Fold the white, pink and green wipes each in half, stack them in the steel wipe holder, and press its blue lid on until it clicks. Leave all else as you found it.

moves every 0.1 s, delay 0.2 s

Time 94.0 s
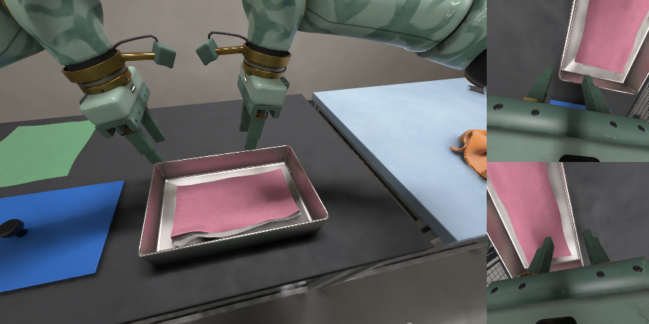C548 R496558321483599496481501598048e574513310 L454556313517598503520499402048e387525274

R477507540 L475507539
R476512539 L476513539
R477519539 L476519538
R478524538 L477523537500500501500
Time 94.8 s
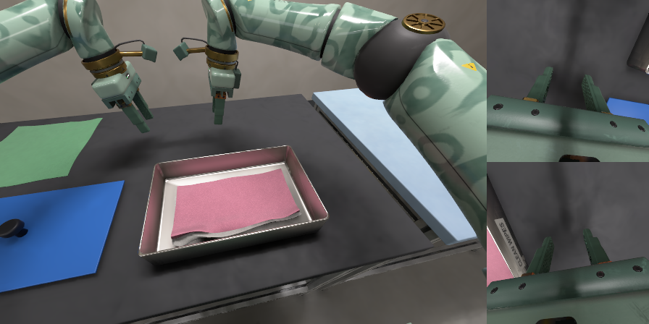C548 R475568356483598496481501598048e541520313 L433566348518598502519499402048e397525281

R500500501502500500500
hold
hold
hold
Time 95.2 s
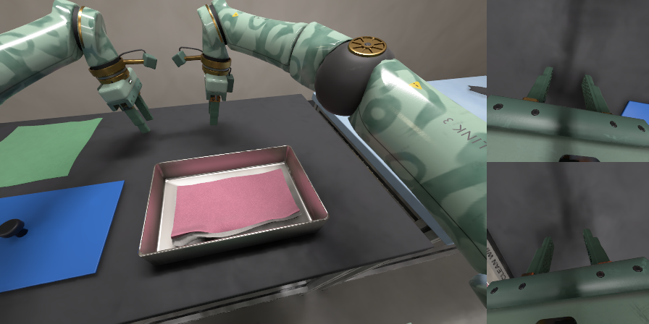C548 R471573362483598496481500598048e531524311 L429571354517598503519500402048e400527283

R501500499 L501500500
hold
R501500500
hold
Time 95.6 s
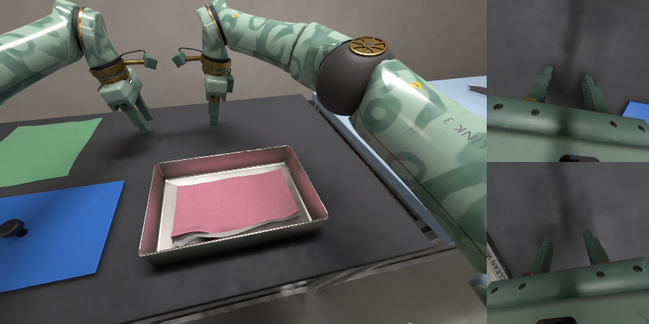C548 R471573362483599497481500598048e531524311 L429571354517599503519500402048e401527283

hold
hold
B500505500
B501513500
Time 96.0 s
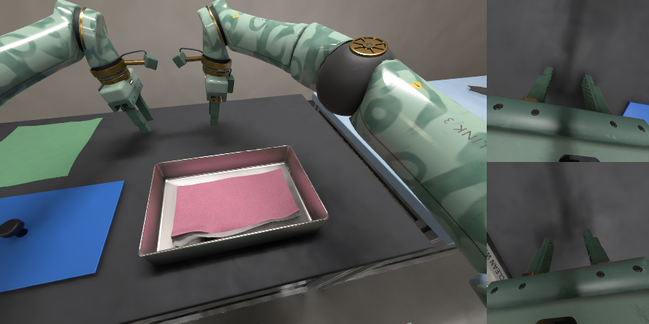C548 R472573362483599497481500598048e531524311 L430571354517599503519500402048e401528283

B502523500
B502533500
B503543499
B503550500
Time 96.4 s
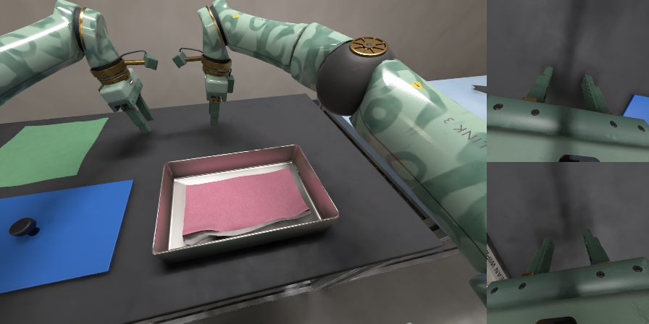C548 R472573362483598497481500598048e533524312 L429571354517599503519500402048e402528283

B504557500
B504563500
B504566500
B505569500
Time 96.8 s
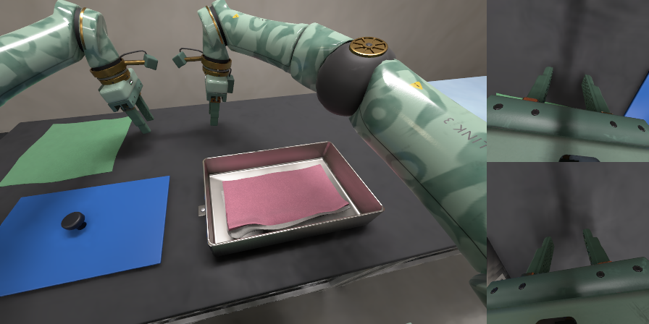C548 R472573362483599497481500598048e534524312 L430571354517599503519500402048e404528283

B505570500
B505570499
B504567500
B504564500
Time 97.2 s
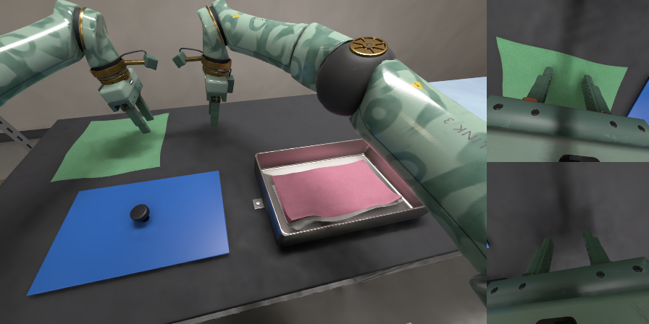C548 R472573362483599497481500598048e535524312 L430571354517599503519500402048e404527283

B504560500
B504554500
B503546500
B502537500
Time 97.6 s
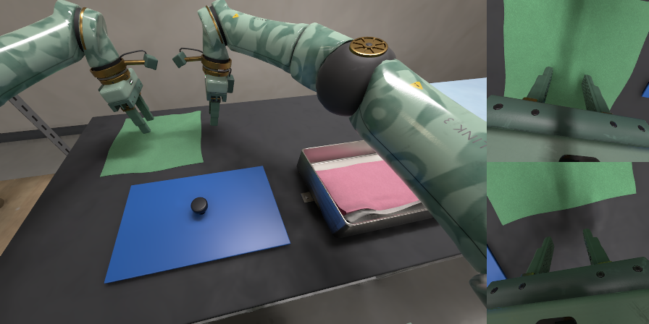C548 R472573362483599497481500598048e531524312 L430571354517599503519500402048e401528283

B502528500
B501518500
B501509500
hold
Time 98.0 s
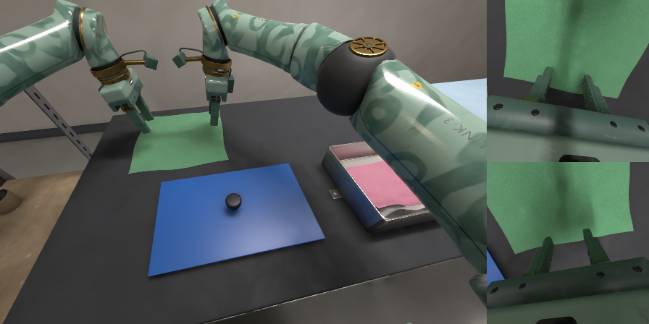C548 R472573362483599497481500598048e533524312 L430571354517598503519500402048e402528283

hold
hold
hold
hold
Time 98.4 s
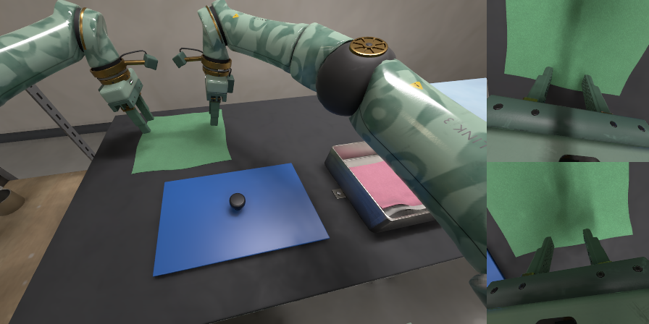C548 R472573362483599497481500598048e531524311 L430571354517599503519500402048e401528283

hold
R500504497 L500504498
R498513493 L499514494
R497521492 L499521493500501500500
R498522494 L500523495
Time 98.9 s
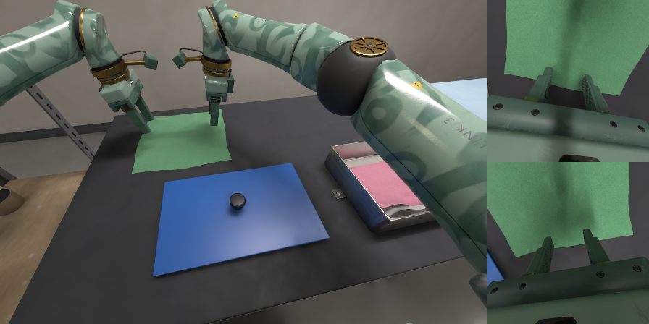C548 R472573362483599497481500598048e532524312 L430571354517599503519500402048e400528283

R499518498 L501519498
R499512499 L502512499
R499508499 L502507500
R499506499 L502506500
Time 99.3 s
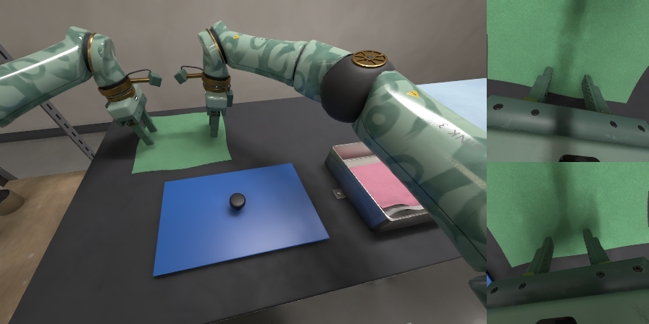C548 R471583360483599497481500598048e534528313 L429581352517599503518500402048e397533282

R499508499 L502508500
R498509499 L502509500
hold
hold
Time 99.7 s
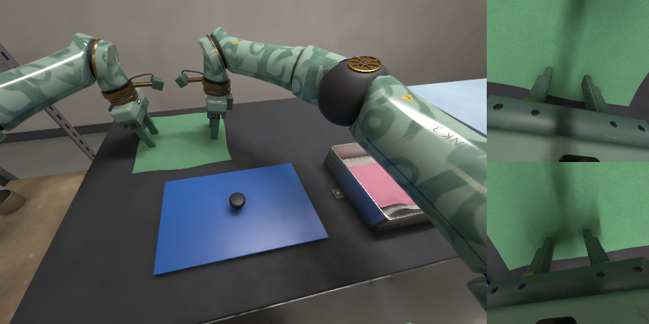C548 R471584360483599497481499598048e534530314 L429583353516599503518500402048e398534283

hold
hold
R498509499500500500496 L501509500500500499496
R497509499500500501490 L501509500500500499490
R498509499
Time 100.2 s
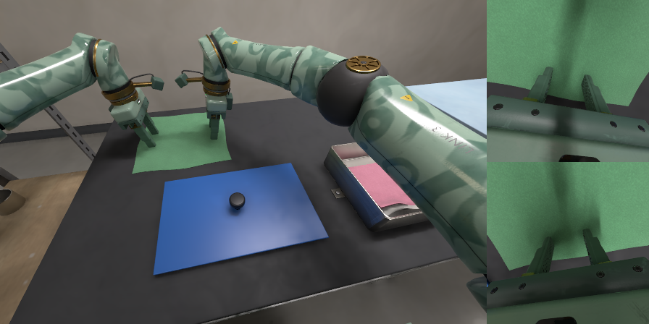C547 R470584360483599497481500598048e533530314 L429582353516599503518500402048e398534283

R498509501500500500490 L501509502500500499490
hold
R498509503500500500490 L500509502500500500490
R498509503500500501490 L500509502500500500490
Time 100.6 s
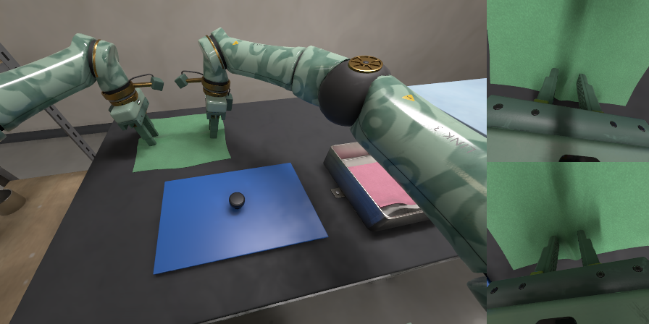C547 R470584360483598497481500598031e534530314 L429582353517599503518500402031e397534283

R499509503500500501490 L500509502500500500490
R499508503500500500490 L500508502500500499490
R498507503500500500493 L499507502500500500493
R499506503500500500493 L499506502500500500493
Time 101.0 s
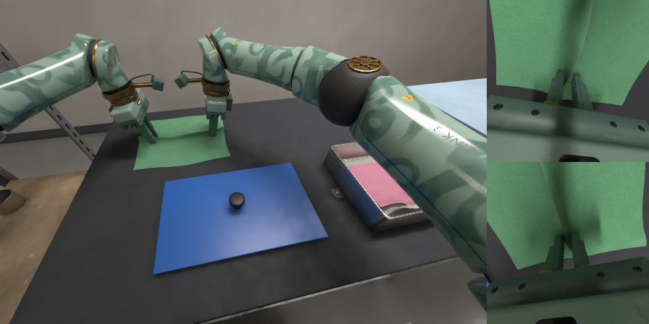C547 R470584360483598497482500598014e534530314 L430582352517599503518500402014e397534283

R500505502 L500505502
R499504501 L500504502
L499504502
R499504501500500500495 L499504501500500500495
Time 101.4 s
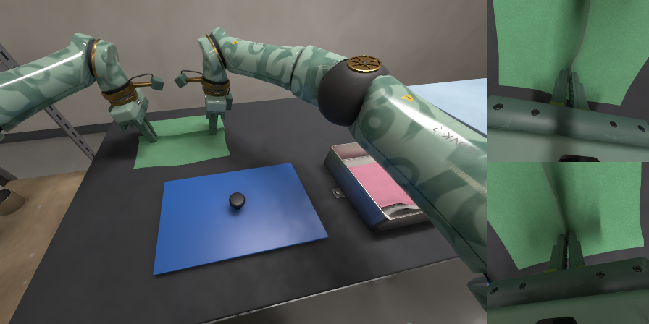C548 R470584360483598497482500598005e534529314 L430582352517599503518500402005e397534282

hold
R499504501
hold
R499502501 L499501501
R500490501 L499490501
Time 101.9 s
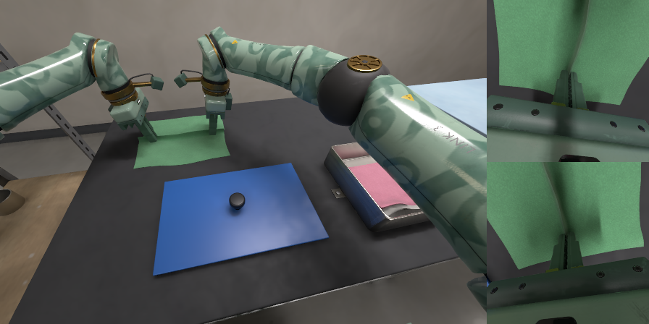C548 R470584359483598497482500598002e534529313 L430582352517599503518500402002e397534282

R500476500 L498476500
R501462497 L500462497
R502456494 L501456495
R502455492 L501455493
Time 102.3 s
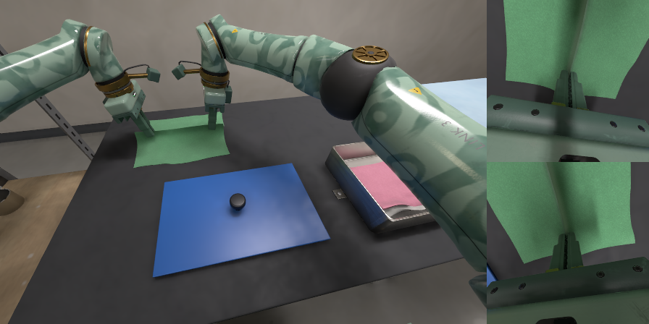C548 R470577359483598497482500598002e534526312 L429576352517598503518500402002e397531281

R502455490 L501456491
R503457486500500500500 L502457487
R503462485 L503461485
R502477490 L502477490
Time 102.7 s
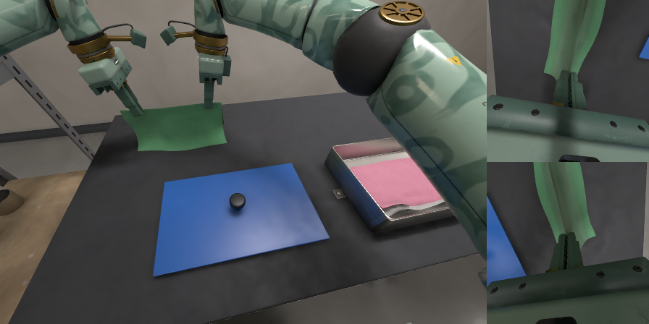C548 R471561357483598497482500598002e534516310 L430559349517599503518500402002e398520280

R501492496 L500492496
hold
hold
hold
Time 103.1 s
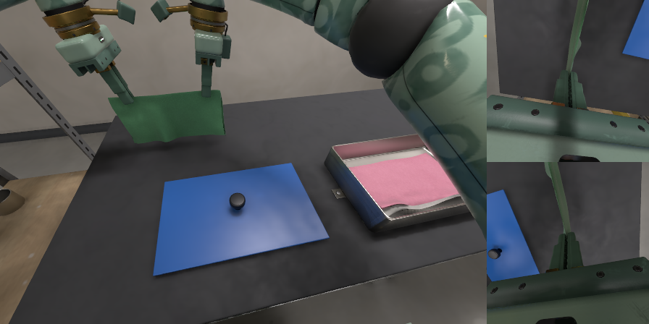C548 R471550353483598497482500598002e536510309 L431549345517598503518500402002e397514278

hold
hold
R500499499 L499500499
hold
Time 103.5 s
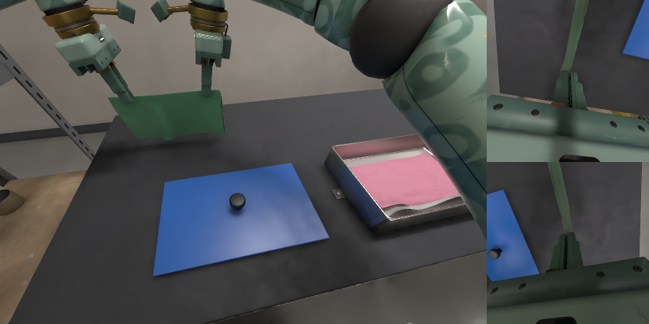C548 R471550353483598497482500598002e536510309 L431549345517598503518500402002e397514278

R500499499
hold
hold
hold
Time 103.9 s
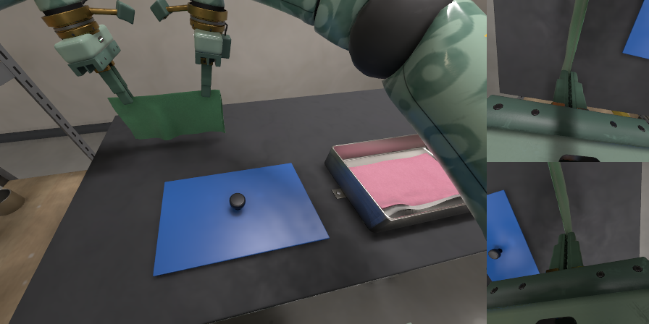C548 R471550353483598497482500598002e536510309 L430549345517598503518500402002e397514278

hold
hold
hold
hold
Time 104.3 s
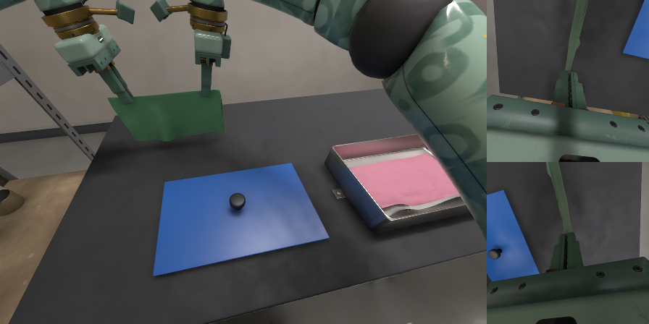C548 R471550353483598497482500598002e536510309 L430549345517598503518500402002e397514278

hold
B500499500
B500493500
B499484500
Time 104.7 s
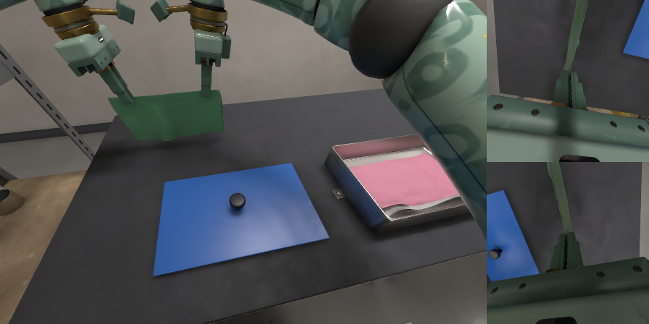C548 R471550353483598497482500598002e536510309 L430549345517598503518500402002e397514278

B498474500
B497464500
B497455500
B497448500
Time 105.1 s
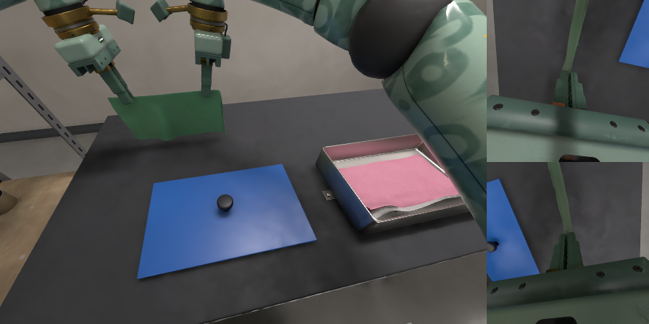C548 R471550353483599497482500598002e534510309 L430549345517598503518500402002e395514278

B496442500
B496436500
B496433500
B496431500
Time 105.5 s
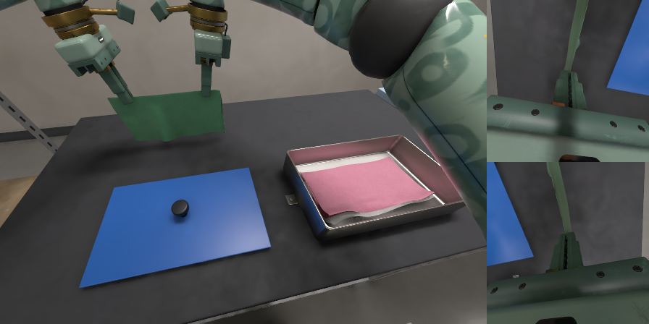C548 R471550353483598497482500598002e533510308 L430549345517598503518500402002e394514277

B495430500
B495431501
B496434500
B496438500
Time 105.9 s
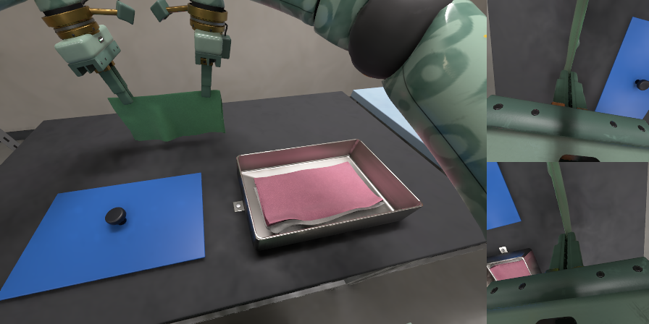C548 R471550352483598497482500598002e532510308 L430549345517598503518500402002e393514277

B496444500
B497451500
B497459500
R499500499500500500500 B498467500
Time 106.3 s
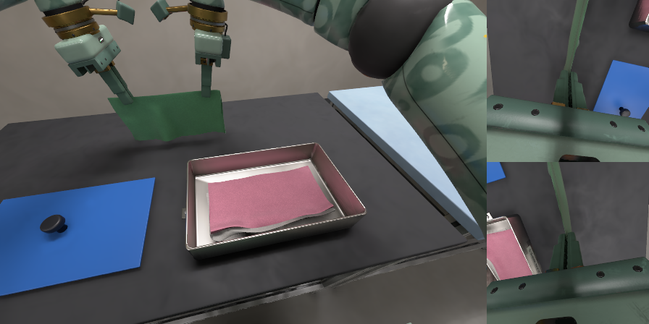C548 R471550353483598497482500598002e533510309 L430549345517599503518500402002e394514277

B499476500
B499487500
hold
hold
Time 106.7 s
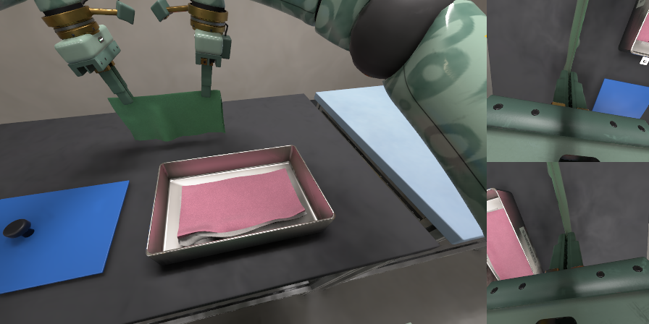C548 R471550352482598497482500598002e535510309 L430549345517599503518500402002e396514278

hold
hold
hold
hold
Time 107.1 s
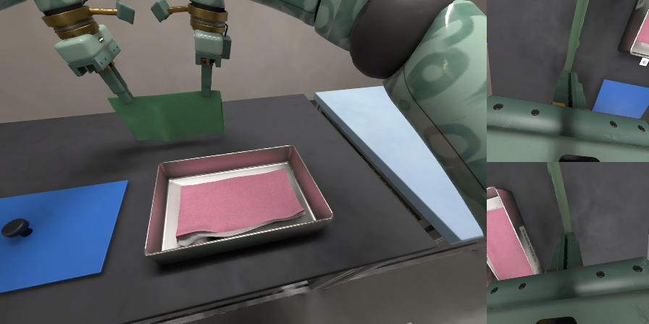C548 R471550352483598497482500598002e536510309 L430549345517598503518500402002e397514278

hold
hold
R524500499 L524500498
R547500497 L547500497
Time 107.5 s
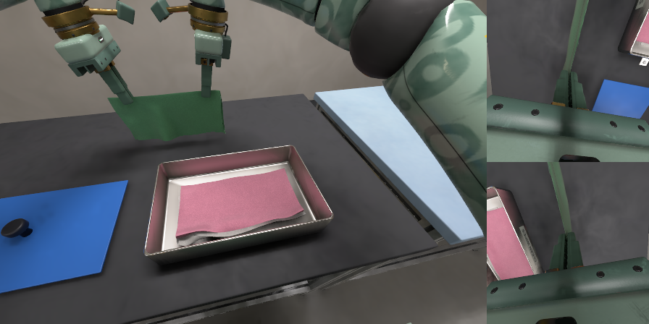C548 R471550352483598497482500598002e536510309 L430549345517598503518500402002e397514278

R557500493 L557500493
R550501488499499500500 L551501487501499500500
R539502481 L539503481
R532503477 L532503477
